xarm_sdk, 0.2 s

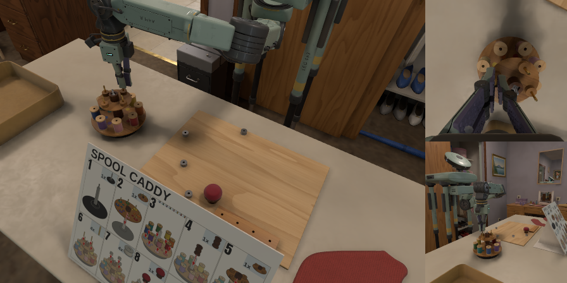R 654 -284 149, 0 0 -100, 93 37 0, 3. Base. Camera 1168 325 709, -60 -32 -73, -52 85 5
arm.set_servo_cartesian([654.3, -283.6, 148.8, -179.9, 0.2, 111.6])
arm.set_gripper_position(24)
base.move(0.0, 0.0, 0.0)

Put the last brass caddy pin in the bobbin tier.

arm.set_servo_cartesian([654.2, -283.6, 144.7, -179.9, 0.2, 111.6])
arm.set_gripper_position(0)
